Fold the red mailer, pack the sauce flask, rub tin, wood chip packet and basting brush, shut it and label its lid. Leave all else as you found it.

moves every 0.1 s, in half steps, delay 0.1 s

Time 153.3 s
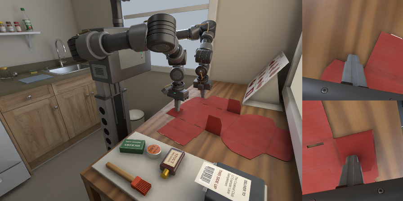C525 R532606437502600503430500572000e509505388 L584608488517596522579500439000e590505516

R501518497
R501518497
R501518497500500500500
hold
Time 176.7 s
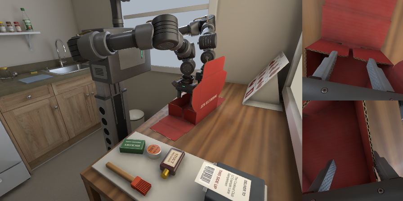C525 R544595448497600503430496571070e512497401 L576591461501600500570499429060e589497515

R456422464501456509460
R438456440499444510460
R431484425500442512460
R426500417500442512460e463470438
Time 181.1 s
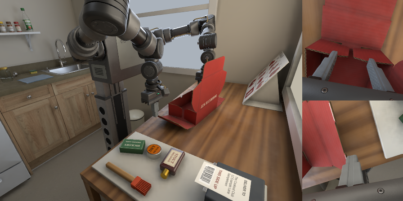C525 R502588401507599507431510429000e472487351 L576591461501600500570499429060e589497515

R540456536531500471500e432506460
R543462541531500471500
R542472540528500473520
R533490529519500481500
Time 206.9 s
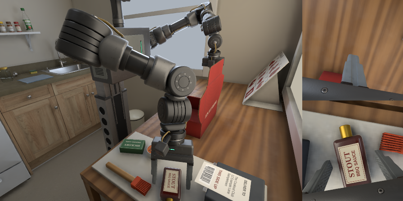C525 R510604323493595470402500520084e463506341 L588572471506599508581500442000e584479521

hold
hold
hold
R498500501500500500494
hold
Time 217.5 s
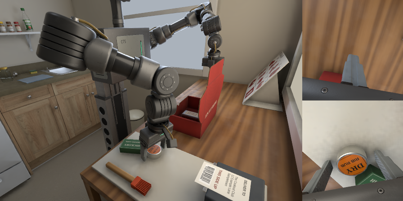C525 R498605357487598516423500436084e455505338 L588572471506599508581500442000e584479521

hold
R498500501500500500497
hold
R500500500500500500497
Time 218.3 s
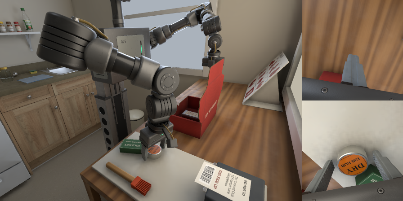C525 R498605357487598516423500436075e455505338 L588572471506599508582500442000e584479521

R500500500500500500497
hold
R500500500500500500497
hold
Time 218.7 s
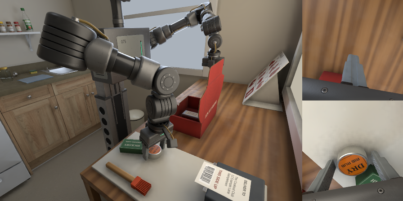C525 R498605357487598516423500436069e455505338 L588572471506599508581500442000e584479521

R498500501500500500497
hold
R500500500500500500497
hold
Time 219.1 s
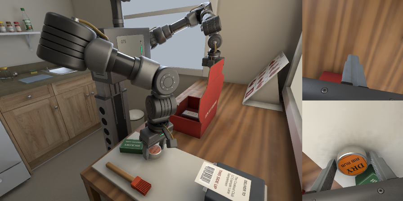C525 R498605357487598516423500436063e455505338 L588572471506599508581500442000e584479521

R500500500500500500497
hold
R500500500500500500497
hold
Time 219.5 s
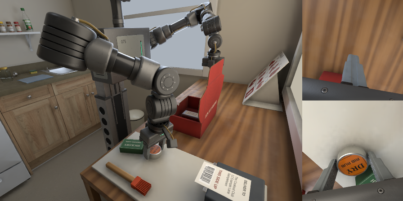C525 R498605357487598516423500436057e455505338 L588572471506599508581500442000e584479521

R500498500500500500497
hold
R498498501500500500497
hold
R500500500
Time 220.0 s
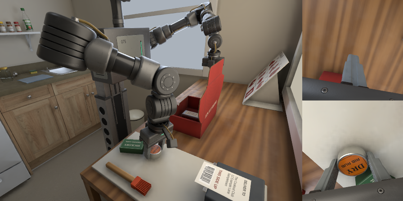C525 R498605357486598516423500436055e455505338 L588572471506599508582500442000e584479521

hold
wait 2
R501454502500504500500
R502410506500512500500
R511388521499532498500
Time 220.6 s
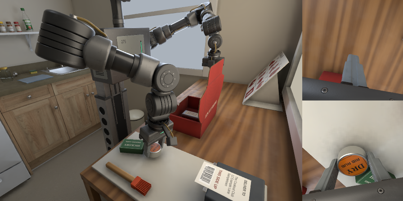C525 R498597358487598517421500439055e453501338 L588572470506599509582500442000e584479521

R517402546500550500500
R532432572501558502500
R546462591501560502500e529486512
R559486600501562502500e548498517
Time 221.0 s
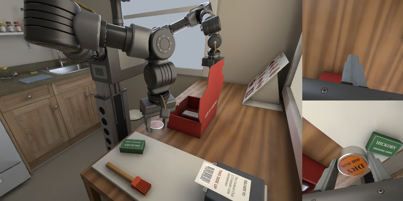C525 R502583368493598520406500466055e450495338 L588572471506599508582500442000e584479521

R568492599500562500500e563504524
R574496593500560500500e570510529
R579498590500560500500e575510533
R581500586502562499500e577512539
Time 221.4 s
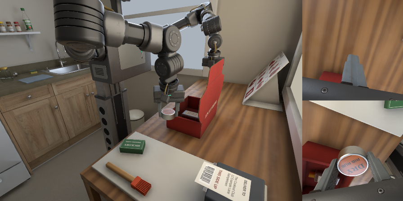C525 R516581387501598520400500507055e462495342 L588572471506599508582500442000e584479521

R581500586502562499500e579510547
R580500584500562500500
R581498586500558500500
R579498587500538500500
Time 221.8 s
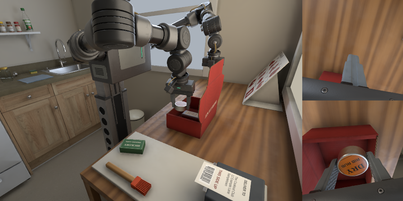C525 R532581404509598518412500548055e478497352 L588572470506599509581500442000e584479521

R579500587
R579500587
R575504585e569502586
R574514583e564506590
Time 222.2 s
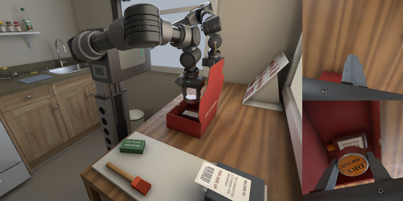C525 R550582424511598517418499558055e498499372 L588572471506599508582500442000e584479521

R568522577
R545518552
hold
R501500497501502497500
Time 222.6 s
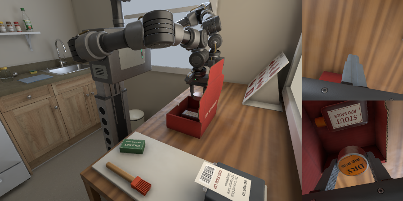C525 R560585435511598517418499557055e506501384 L588572471506599508581500442000e584479521

R497498495
hold
R500518500
R501556502
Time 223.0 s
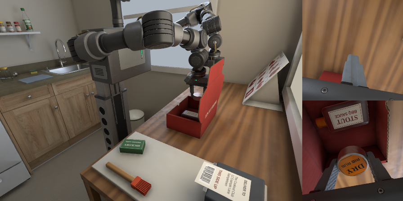C525 R559586434512598517419500558055e506502383 L588572471506599508581500442000e584479521

R500586500
R499596498
R499580498
R500552500
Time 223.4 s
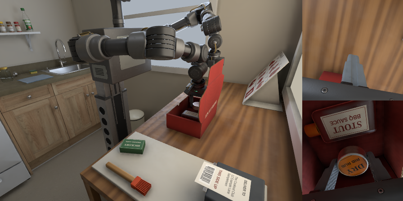C525 R559603434512598517419500558055e508515384 L588572470506599508582500442000e584479521

R500526500
R500512500
R500506500500500500513
hold
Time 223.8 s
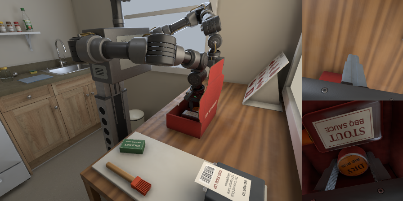C525 R560607434512598517419500558055e508517385 L588572471506599508582500442000e584479521

hold
hold
hold
hold
R497456499e498460497
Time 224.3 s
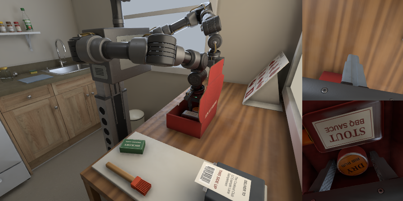C525 R560607434512598517419500558068e508517385 L588572471506599508581500442000e584479521

R496414500500500500515
R496384500
R489394498500498500500
R471408476497486499500
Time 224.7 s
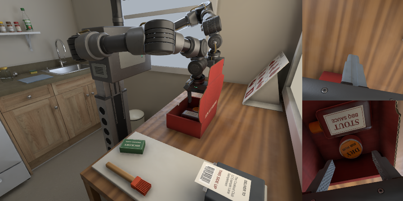C525 R558588434512598517418500558083e506504382 L588572471506599508582500442000e585479521

R448436452494472499500
R430464431491456496500
R422488422488446496500e442462435
R417500418488440496500
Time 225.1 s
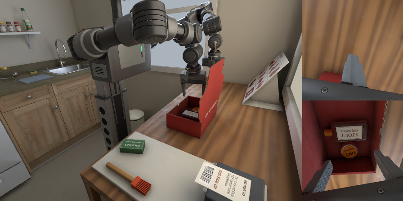C525 R546579422511598514406505534083e497494371 L588572470506599508581500442000e584479521

R416500421488440496500
R416498421488440496500
R416502421486440497500
R418502420486442497500
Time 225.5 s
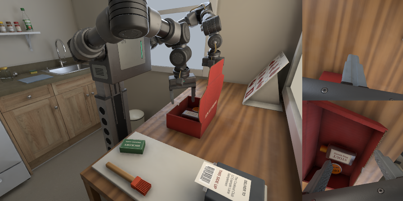C525 R532579408509599511400509498083e487491361 L588572471506599508581500442000e584479521

R421500420488442496500
R421500420488442496500e417484448
R418500420487440494500
R417502422485440495500
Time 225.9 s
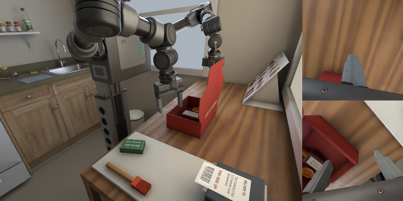C525 R514579390510599505412511453083e466488347 L588572471506599508581500442000e584479521

R417506425485440495500
R414516432486440497500
R412526440488440496500
R407536448488440496500e396532464
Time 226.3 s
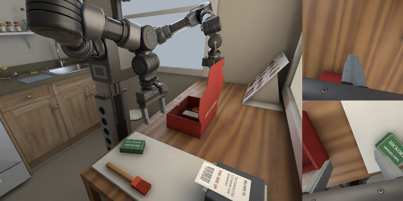C525 R499581378512599500435508424083e452489340 L588572471506599508581500442000e584479521

R408538452488442496500e394536471
R406540453487442494500e383546477
R414538458488444496500e382550483
R442526473492462498500e422534493
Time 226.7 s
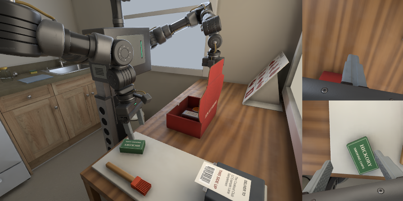C525 R478590367516599498475502403083e424500333 L588572471506599508582500442000e584479521

R476512489
hold
hold
R501498502
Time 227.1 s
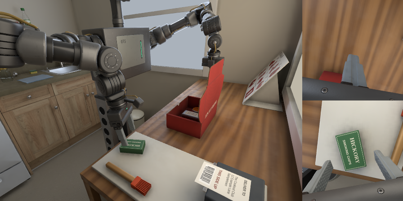C525 R476592366517599497482500402083e419502333 L588572471506599508582500442000e584479521

R498516501
R498548501499498498500
R501564502
R503556501500498500500
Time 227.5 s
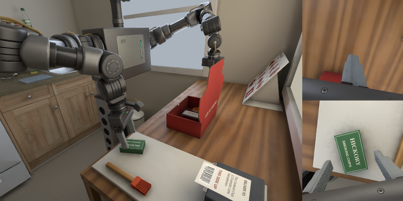C525 R475599366517598497483500401083e421507332 L588572471506599508581500442000e584479521

R503536501
R500522500
R498510501
hold
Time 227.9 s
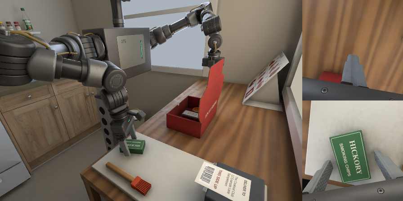C525 R476604366517599497484500401083e422510332 L588572471506599508581500442000e584479521

hold
R500500500500500500497
hold
hold
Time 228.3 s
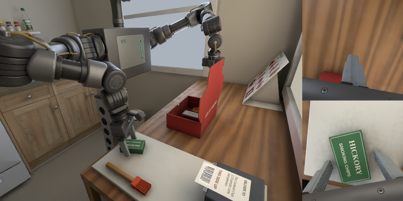C525 R476605366517599497483500401080e422511332 L588572471506599508582500442000e584479521

R500498500500500500497
hold
R500500500500500500497
hold
